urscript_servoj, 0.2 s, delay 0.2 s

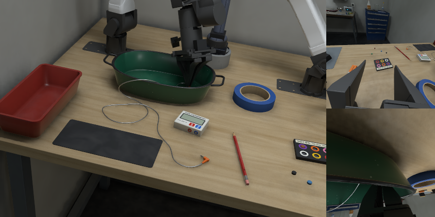R joints 66 -6 136 25 102 24, 191 -46 18, 36 30 -89, -64 77 0, 3. L joints -69 -41 161 47 20 99, 264 347 142, 90 -26 -34, -30 -95 -7, 75. Camera 1186 64 579, -82 -14 -55, -23 97 10
servoj([1.1601, -0.1068, 2.3764, 0.4338, 1.7822, 0.4176]) # right
rq_move(244) # right
servoj([-1.2119, -0.7111, 2.8186, 0.8187, 0.3548, 1.7275]) # left
rq_move(0) # left

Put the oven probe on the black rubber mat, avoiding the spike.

servoj([1.1611, -0.1558, 2.2781, 0.5473, 1.7886, 0.4216]) # right
rq_move(255) # right
